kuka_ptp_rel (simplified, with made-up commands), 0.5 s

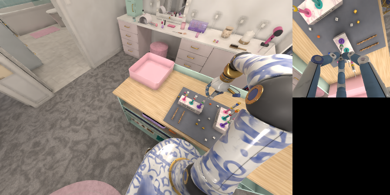R joints -15 21 -12 95 4 64 -118, 520 49 210, 1 -1 -100, -51 86 -1, 10, tips 0 -13 147, 10 6 146, -12 8 147. Torso joints 503. Base. Camera -1 190 716, 47 31 -83, 55 -83 0

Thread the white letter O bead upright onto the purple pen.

PTP_REL {A1 0.32, A2 1.05, A3 0.61, A4 1.07, A5 0.07, A6 -2.10, A7 -1.63}
GRIP(0.0)
